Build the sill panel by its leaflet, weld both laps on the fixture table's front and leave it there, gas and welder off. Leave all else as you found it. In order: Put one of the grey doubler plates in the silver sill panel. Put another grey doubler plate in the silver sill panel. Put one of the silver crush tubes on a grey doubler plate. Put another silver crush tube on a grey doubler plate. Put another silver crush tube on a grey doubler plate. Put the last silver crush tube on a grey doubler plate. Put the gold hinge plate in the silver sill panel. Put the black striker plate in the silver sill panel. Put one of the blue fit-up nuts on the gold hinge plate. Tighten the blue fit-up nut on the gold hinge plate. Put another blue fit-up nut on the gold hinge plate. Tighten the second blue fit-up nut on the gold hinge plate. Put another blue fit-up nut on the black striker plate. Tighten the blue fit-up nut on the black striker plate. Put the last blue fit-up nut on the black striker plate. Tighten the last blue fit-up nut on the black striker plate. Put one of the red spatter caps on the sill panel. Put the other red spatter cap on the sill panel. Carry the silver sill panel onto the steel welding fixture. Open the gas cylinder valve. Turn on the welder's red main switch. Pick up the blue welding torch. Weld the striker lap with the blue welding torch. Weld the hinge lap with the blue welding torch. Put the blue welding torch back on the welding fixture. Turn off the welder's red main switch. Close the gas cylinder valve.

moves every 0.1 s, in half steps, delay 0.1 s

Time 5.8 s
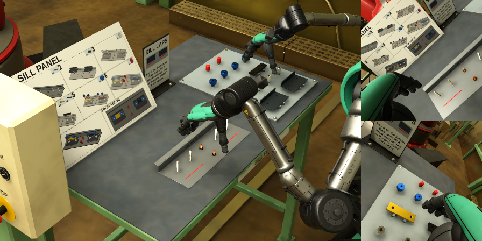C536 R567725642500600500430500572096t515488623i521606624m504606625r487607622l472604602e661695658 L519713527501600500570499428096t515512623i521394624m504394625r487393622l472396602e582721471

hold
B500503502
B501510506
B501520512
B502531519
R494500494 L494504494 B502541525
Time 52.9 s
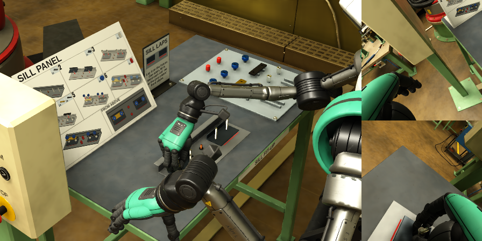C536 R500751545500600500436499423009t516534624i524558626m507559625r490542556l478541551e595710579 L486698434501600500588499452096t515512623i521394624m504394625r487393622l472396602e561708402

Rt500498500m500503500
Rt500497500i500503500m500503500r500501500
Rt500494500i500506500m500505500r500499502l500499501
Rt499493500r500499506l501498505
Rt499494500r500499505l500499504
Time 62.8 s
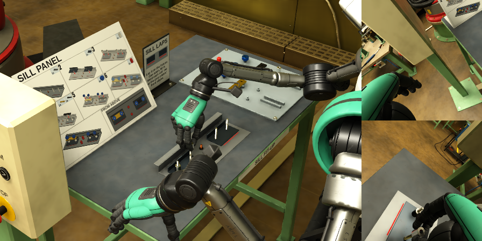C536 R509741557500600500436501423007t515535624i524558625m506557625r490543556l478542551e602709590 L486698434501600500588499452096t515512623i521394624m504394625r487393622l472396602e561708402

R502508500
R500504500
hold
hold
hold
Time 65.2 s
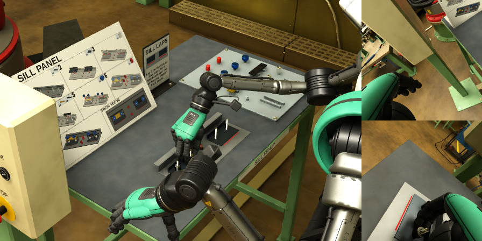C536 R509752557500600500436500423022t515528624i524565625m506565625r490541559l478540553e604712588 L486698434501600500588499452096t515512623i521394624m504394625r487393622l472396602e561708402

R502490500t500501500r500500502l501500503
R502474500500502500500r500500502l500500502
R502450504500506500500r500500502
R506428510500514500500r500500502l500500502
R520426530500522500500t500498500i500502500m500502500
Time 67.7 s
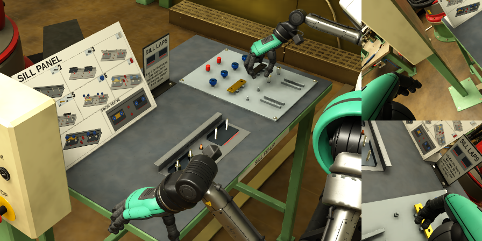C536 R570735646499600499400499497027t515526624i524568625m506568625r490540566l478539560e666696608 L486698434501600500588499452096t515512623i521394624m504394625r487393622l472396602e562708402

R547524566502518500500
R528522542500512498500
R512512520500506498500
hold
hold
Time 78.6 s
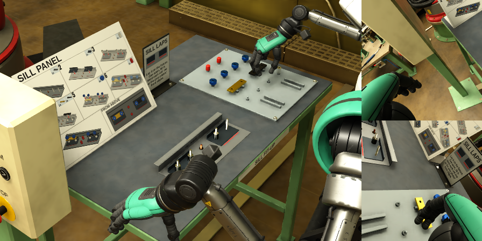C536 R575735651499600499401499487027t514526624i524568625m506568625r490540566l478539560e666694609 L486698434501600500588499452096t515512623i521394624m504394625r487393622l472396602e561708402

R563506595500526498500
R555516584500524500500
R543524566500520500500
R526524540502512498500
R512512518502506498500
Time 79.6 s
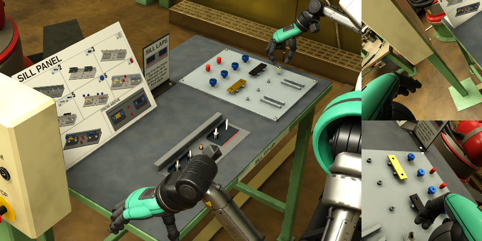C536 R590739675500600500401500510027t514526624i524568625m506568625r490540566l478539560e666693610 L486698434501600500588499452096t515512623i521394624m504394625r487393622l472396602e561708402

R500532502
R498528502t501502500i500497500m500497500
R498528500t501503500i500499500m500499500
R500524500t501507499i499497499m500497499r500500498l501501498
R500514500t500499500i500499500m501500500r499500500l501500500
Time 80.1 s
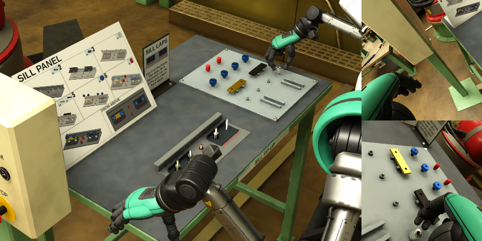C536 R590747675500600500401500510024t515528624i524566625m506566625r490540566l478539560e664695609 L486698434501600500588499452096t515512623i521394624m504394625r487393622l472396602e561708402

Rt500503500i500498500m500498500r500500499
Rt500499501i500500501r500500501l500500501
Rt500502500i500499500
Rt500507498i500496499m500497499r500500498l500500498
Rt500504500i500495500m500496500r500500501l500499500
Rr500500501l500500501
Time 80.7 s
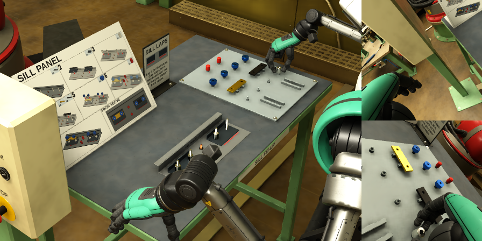C536 R590748675500600500401500510016t515532624i524563625m506563625r490540565l479539559e664696609 L486698434501600500588499452096t515512623i521394624m504394625r487393622l472396602e561708402

Rt500496501i500496500m500497501l500500501
Ri500495500m500496500
Ri500495500m500495500
Ri500495500m500495500
Rt500503499i500498499m500499499
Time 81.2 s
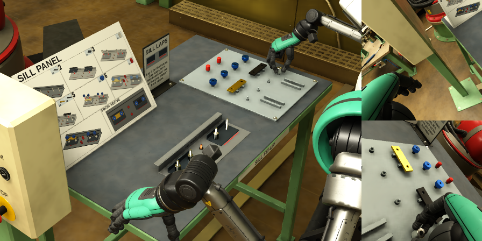C536 R590748675500600500401500510011t515531624i524557626m506558625r490540566l478539560e664696609 L486698434501600500588499452096t515512623i521394624m504394625r487393622l472396602e561708402

Rt500508498i499497498m500498498r500500498l501500499
Rt501512497i498496498m500497497r500500497l501500497
Rt501509498m500496498r500500497
Rt501505499i499496499m500497499r500500497l501500497
Rr500500497
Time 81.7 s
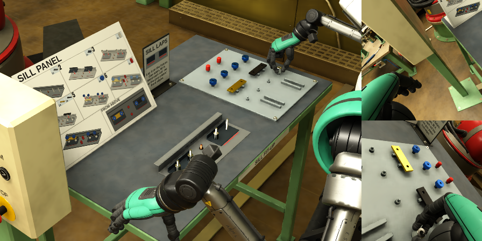C536 R590748675500600500401500510008t515534624i523556625m506557625r490540564l479539557e664696609 L486698434501600500588499452096t515512623i521394624m504394625r487393622l472396602e561708402

Rr500500497l501500498
Rr500500497l500500498
hold
Rr500501498l500501498
R500490500
R500472500500498500500
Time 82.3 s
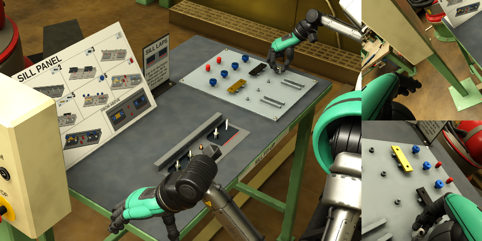C536 R590748675500600500401500510008t515533624i524555625m506557625r490540559l479540553e664696609 L486698434501600500588499452096t515512623i521394624m504394625r487393622l472396602e561708402

R496450492500490500500t501506498r499501499l500501499
R486432474500478500500
R468438450500468500500
R451462422500464500500r500501499l500501499
R439486404500466500500t501508498i499496498
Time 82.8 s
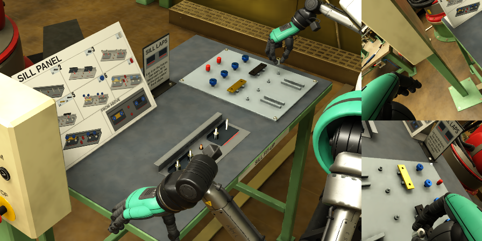C536 R586736669500600500400500494008t515533624i524555625m506557625r490541558l479541552e664693610 L486698434501600500588499452096t515512623i521394624m504394625r487393622l472396602e561708402

R435496399498468500500t501507498r500501499
R433498397498468500500t501508498r500501499
R433498397498468502500t501509498i499495498m500496498
R433500397498468502500
R435500399498468500500
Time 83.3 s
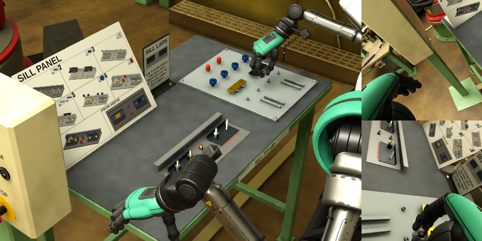C536 R570735643500600500406500466007t515534624i524555625m506557625r490543556l478542551e662696610 L486698434501600500588499452096t515512623i521394624m504394625r487393622l472396602e561708402

R435498397500468500500t501509497
R435498399500468502500
R435498397498468502500
R433498399498468502500
R435500399500468500500t500505499i499497499m499497499
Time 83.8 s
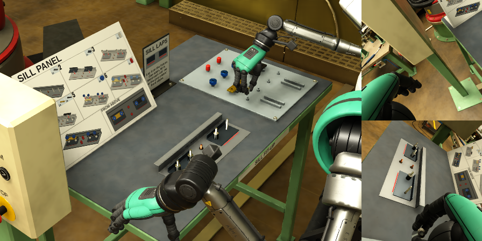C536 R553735618500600500419500442007t515534624i524555625m506557625r490543556l478542551e650701610 L486698434501600500588499452096t515512623i521394624m504394625r487393622l472396602e561708402

R435506399500468500500t500506499
R443512408500472500500
R453520428498478502500t501506498m500498499
R472520454500486502500t501507498i500496499m500497499
R488514478
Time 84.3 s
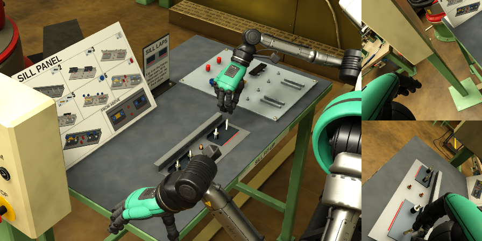C536 R539738596500600500435500424008t515534624i523556625m506557625r490543556l478542551e633707606 L486698434501600500588499452096t515512623i521394624m504394625r487393622l472396602e561708402

Rt501505499
R500502502i499497499
Rt501507498i499496498m500496498
R500500500
hold
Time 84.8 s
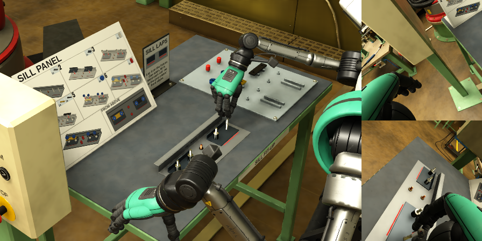C536 R538739594500600500436500423007t515534624i524555625m506556625r490543556l478542551e632708605 L486698434501600500588499452096t515512623i521394624m504394625r487393622l472396602e561708402

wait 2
R500504500
R498508498
R498510498
R498510498
R500510500
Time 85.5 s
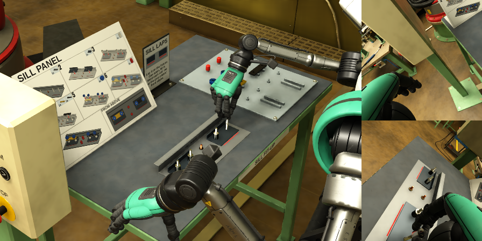C536 R538741594500600500436500423007t515534624i524555625m506556625r490543556l478542551e632708605 L486698434501600500588499452096t515512623i521394624m504394625r487393622l472396602e561708402

R500508500
R502504500
hold
R500500500
hold
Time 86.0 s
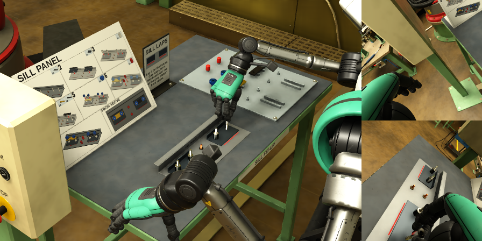C536 R538743594500600500436500423007t515534624i524555625m506556625r490543556l478542551e632708604 L486698434501600500588499452096t515512623i521394624m504394625r487393622l472396602e561708402

hold
R500512500
R500524500
R500534500
R500532500
R500528500
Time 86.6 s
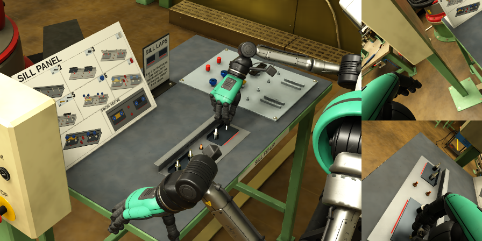C536 R538748594500600500436500423007t515534624i524555625m506556625r490543556l478542551e632709604 L486698434501600500588499452096t515512623i521394624m504394625r487393622l472396602e561708402

R500520500
R500512500
hold
hold
Rt501506499i499497500m500498500
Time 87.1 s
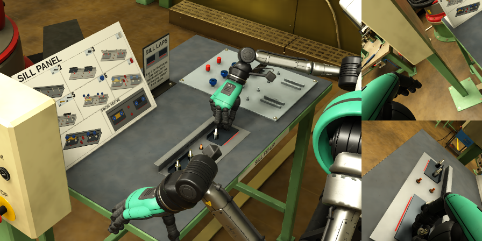C536 R538751594500600500436500423007t515534624i524555625m506556625r490543556l478542551e632711603 L486698434501600500588499452096t515512623i521394624m504394625r487393622l472396602e561708402

Rt500502500i500499500m500499500
Rt500499500i500500499m500501500
Ri500501499
Rt500498500i500502500m500502500
Rt500498500i500503500m500503500
Rt500495500i500508500m500507500r500499501l500499501
Rt500496500r500499504l500500503
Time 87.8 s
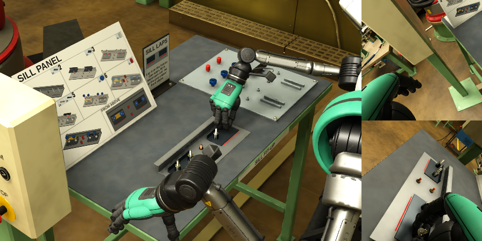C536 R538751594500600500436500423012t515531624i525558625m506559625r490543556l478542551e632711603 L486698434501600500588499452096t515512623i521394624m504394625r487393622l472396602e561708402

Rt500498500l500499503
Ri499502501m500502500r500499507l501498506
R500496500
R500482500r500499504l500500503
R502464502500504500500r500500502l500500502
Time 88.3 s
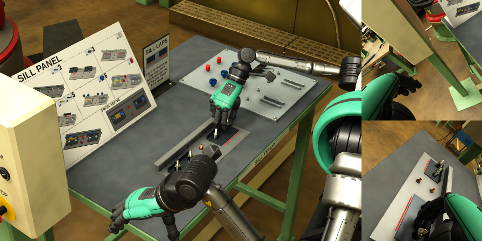C536 R538751594500600500436500423023t515528624i524565626m506565625r490541564l479539557e632711603 L486698434501600500588499452096t515512623i521394624m504394625r487393622l472396602e561708402

R502442506500516500500
R504430512500526502500t500497500i500503500m501503500r500500501
R506440522498534502500t500494500i500506500m501506500
R508460532498538502500i500506500
R508478540500538502500m500503500
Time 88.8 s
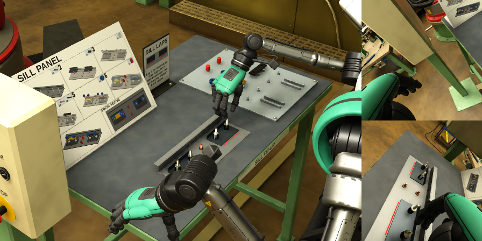C536 R538738596499600500425499434028t515525624i524568626m507569625r490540566l479539559e636708605 L486698434501600500588499452096t515512623i521394624m504394625r487393622l472396602e561708402

R508488542500538502500
R510494546500538502500
R512498550500538502500
R512498554500538502500
R512500552500538502500
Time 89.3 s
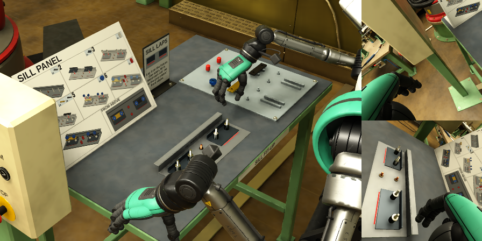C536 R541735607497600500407498463035t515522624i524572626m507571625r490540566l479539559e644706607 L486698434501600500588499452096t515512623i521394624m504394625r487393622l472396602e561708402

R512500552500540500500
R512500552500538502500
R510500552500538502500
R512500552500538502500
R512500552500540502500
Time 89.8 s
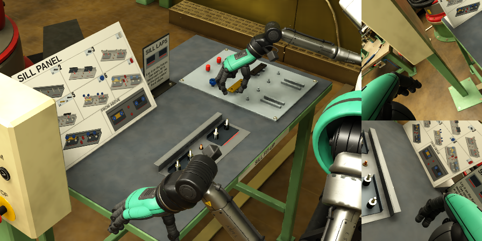C536 R544735621496600501400496495035t515522624i524572626m507572625r490540566l479539559e650705607 L486698434501600500588499452096t515512623i521394624m504394625r487393622l472396602e561708402

R512500552502538502500
R510500550502538500500
R510500550500538500500
R510500552500538502500
R512504552500538502500
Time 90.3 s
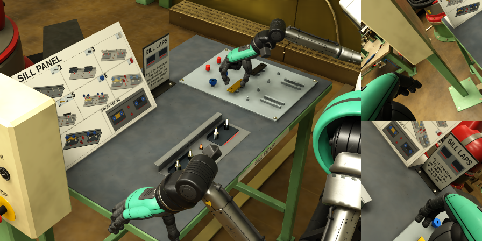C536 R547735634495600502404495529035t515522624i524572626m507572625r490540566l479539559e652705606 L486698434501600500588499452096t515512623i521394624m504394625r487393622l472396602e561708402

R512510552500538502500
R512516552500536500500
R512526550502530500500
R510530546502524500500
R506524528
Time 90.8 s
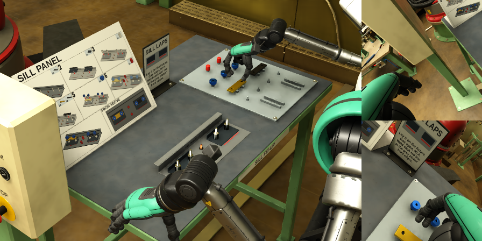C536 R550738647495600503418494556035t515522624i524572626m507572625r490540566l479539559e651707605 L486698434501600500588499452096t515512623i521394624m504394625r487393622l472396602e561708402

R502508512
hold
hold
hold
R500514500
R500526500500502500500
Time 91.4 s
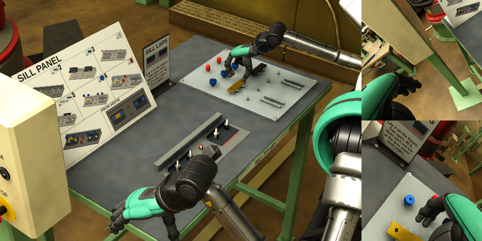C536 R550741651495600504421493561035t515522624i524572626m507572625r490540566l479539559e651708604 L486698434501600500588499452096t515512623i521394624m504394625r487393622l472396602e561708402

R500532500
R500528500t500503500i500496500m500498500
R500528498t501505500i500497500
R500524498t501515497i499493498m500494498r500500498l500500498
R500516500t500502500i500498500m500499500r499500500l501500500
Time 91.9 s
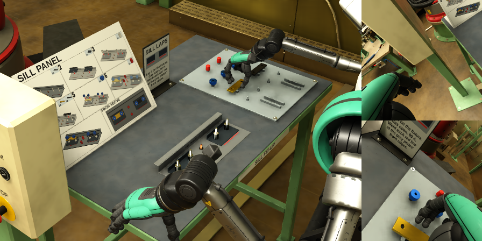C536 R550748650495600504422493562030t515525624i524569626m507570625r490540566l479539559e651710602 L486698434501600500588499452096t515512623i521394624m504394625r487393622l472396602e561708402

Rt500497501i500500501m500500501r500500501l500500501
Rt499494501r500500501
Rt500500501i500497500m500498501
Rt500503499i500496499m500498499
Rt501515496i499491497m499494497r500500498l501500498
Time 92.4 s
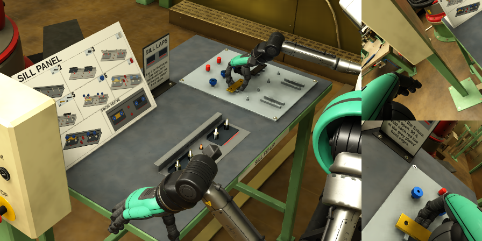C536 R550750651495600504422493562027t515526625i523567626m507568626r490540566l478539560e651711602 L486698434501600500588499452096t515512623i521394624m504394625r487393622l472396602e561708402

Rt502524492i499486496m499489496r500500497
Rt502523492i499487496m499489496r500500497l501500497
Rt502518494i499489497m500491497r500500497
Rt502518494r500500497l501500497
Rt502515495i499490497m500492497r500500497
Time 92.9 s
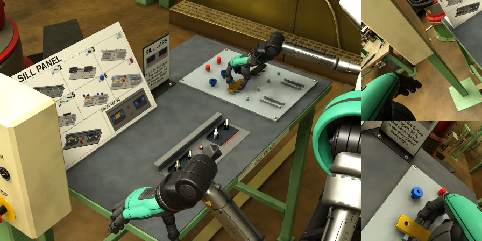C536 R550750651495600504422493562019t515531624i524565625m506566624r490540562l479539556e651711602 L486698434501600500588499452096t515512623i521394624m504394625r487393622l472396602e561708402

Rt502514496i499491498m500493498r500500497l500500498
Rt502513496m499494498r500501497l500500498
Rt501514496m499493498l500501498
Rr500501498l500501498
R500490500t501510497i499493498m500495498r500501498
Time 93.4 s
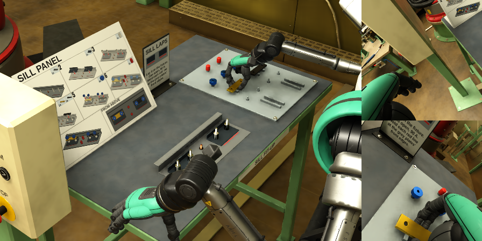C536 R550750651495600504422493562019t515531624i524565626m506566625r490541558l479540553e651711602 L486698434501600500588499452096t515512623i521394624m504394625r487393622l472396602e561708402

R500474500t501511497l500501499
R498450494r499501499l500501499
R494432486t501507498i499495498m500497499r499501499
R484430464l500501499
R469450434t501509498i499494499r500501499
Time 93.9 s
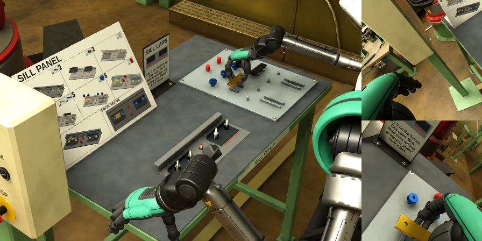C536 R550742649495600504422493562020t515530624i523564625m506565625r490542556l478541551e650709603 L486698434501600500588499452096t515512623i521394624m504394625r487393622l472396602e561708402

R457474408t502514496i499493498m500495498r500501500
R453490396t502517495i499491498m500493498
R451496394t502516495i499491497
R451498394t502515496
R451498396t502514496m499494498
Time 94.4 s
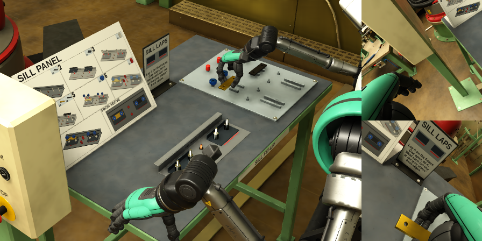C536 R540735628495600505422493562019t515530624i523564625m507565625r490543556l478542551e643713601 L486698434501600500588499452096t515512623i521394624m504394625r487393622l472396602e561708402

R453498396t502513497i499493498m499495498
R453498394t501512497m499496498
R451498394t501511497i500494498
R451500394t501510497i500494499m500497499
R453500396500498500500e440512464
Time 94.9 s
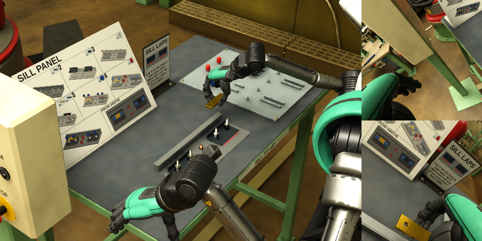C536 R528735602495600504422493562020t515530624i523564625m506565625r490543556l478542551e629719593 L486698434501600500588499452096t515512623i521394624m504394625r487393622l472396602e561708402

R453500396e438508463
R453498396t501509498i499494498
R451498394t501508498i499495498m500497499
R453498394t501507498e436498451
R453502396i499496499e436486467
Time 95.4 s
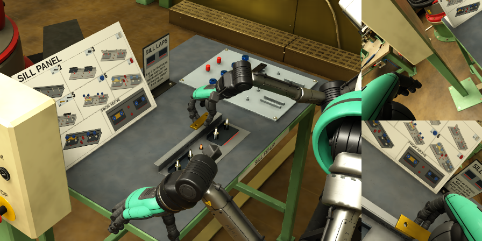C536 R516735576495600505421493561020t515530624i524564625m506565625r490543556l478542551e613721582 L486698434501600500588499452096t515512623i521394624m504394625r487393622l472396602e561708402

R455510400t501510498i499495499e442482466
R461520414t501512497i499494499m500496499e454488460
R469528432i499493498
R482528458t501511497
R492518482t501509497i499494498
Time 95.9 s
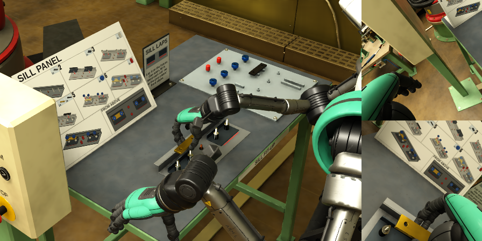C536 R505739553495600505421493561020t515530624i523564626m507565625r490543556l478542551e600718572 L486698434501600500588499452096t515512623i521394624m504394625r487393622l472396602e561708402

R500508496t501508498i499495499m500497499
Rt501507498
Rt501508498i500495499
hold
hold
